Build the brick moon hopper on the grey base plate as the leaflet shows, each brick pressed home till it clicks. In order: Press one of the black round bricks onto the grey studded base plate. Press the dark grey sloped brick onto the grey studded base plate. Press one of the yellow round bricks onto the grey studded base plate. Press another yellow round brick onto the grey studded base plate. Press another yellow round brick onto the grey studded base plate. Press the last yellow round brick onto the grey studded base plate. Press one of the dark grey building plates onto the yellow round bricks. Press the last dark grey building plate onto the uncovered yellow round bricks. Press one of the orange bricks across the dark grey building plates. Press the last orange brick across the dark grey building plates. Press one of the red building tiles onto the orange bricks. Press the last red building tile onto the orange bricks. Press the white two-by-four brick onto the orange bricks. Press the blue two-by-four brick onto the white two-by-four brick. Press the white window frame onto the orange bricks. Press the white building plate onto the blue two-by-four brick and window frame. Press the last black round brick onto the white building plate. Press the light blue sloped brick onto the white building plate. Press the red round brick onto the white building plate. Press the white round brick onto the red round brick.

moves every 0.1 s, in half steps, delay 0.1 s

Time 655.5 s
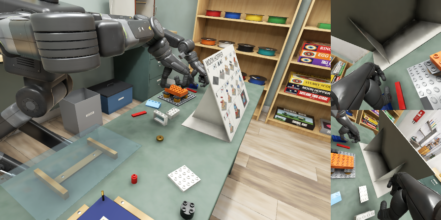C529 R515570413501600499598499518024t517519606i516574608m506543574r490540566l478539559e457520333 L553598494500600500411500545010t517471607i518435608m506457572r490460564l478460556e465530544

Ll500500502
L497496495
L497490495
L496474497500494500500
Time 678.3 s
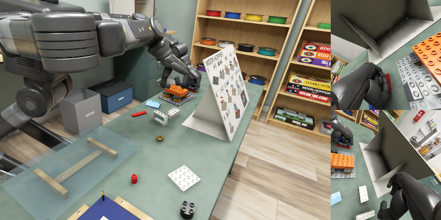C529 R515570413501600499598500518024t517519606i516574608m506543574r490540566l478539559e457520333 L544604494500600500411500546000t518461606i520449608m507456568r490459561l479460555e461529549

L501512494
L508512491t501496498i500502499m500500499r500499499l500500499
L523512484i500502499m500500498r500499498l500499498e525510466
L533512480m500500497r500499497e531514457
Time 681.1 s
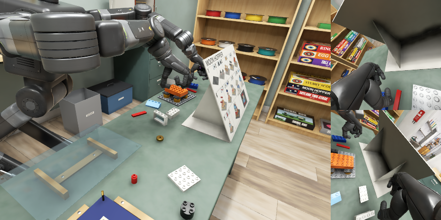C529 R515570413501600499598500518024t517519606i516574608m506543574r490540566l478539559e457520333 L552587490500600500401500490014t517474607i517432607m507457574r490460566l479461559e467517538

L495502497500432500500e527502448
L495502497500434500500
L496500497500436500500
L495502497500444500500
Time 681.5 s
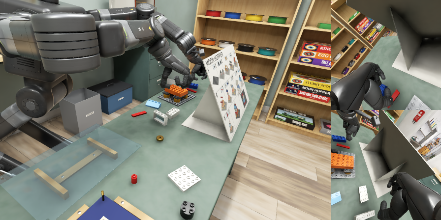C529 R515570413501600499598500518024t517519606i516574608m506543574r490540566l478539559e458520333 L552587490500600500416500446014t517474607i517432607m507457574r490460566l479461559e472516529

L495504497502458500500
L496508497502474500500
L496516497
L496520499e506514489
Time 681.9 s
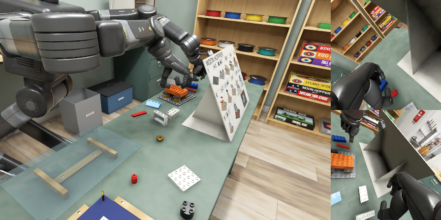C529 R515570413501600499598499518024t517519606i516574608m506543574r490540566l478539559e458520333 L551588490500600500433500426014t517474607i517432607m507457574r490460566l479461559e475518522

L496516499500500500500
L498508498
hold
hold
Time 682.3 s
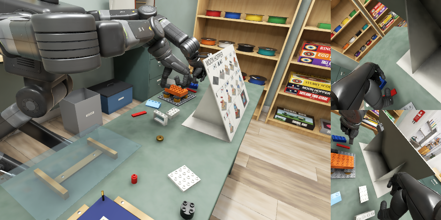C529 R515570413501600499598500518024t517519606i516574608m506543574r490540566l478539559e458520333 L551591490500600500433500426014t517474607i517432607m507457574r490460566l479461559e476519521

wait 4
L496494499t500495500i500505501
L496484499500502500500
L494464499500510500500i501505500
L492452500500520500500t500498500i501506500
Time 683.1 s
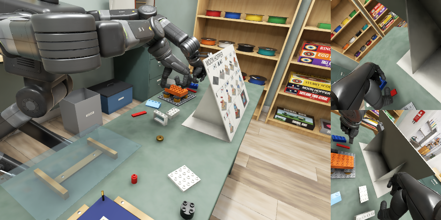C529 R515570413501600499598500518024t517519606i516574608m506543574r490540566l478539559e458520333 L551590490500600500433500426009t517470607i517436608m507457574r490460566l479461559e475518521

L489454502500536500500i501506500
L487470504500550500500t500498500i500505500
L485484503500562500500t500497500i500506500e472494560
L485494505500566500500t500496500i501506500e472502558
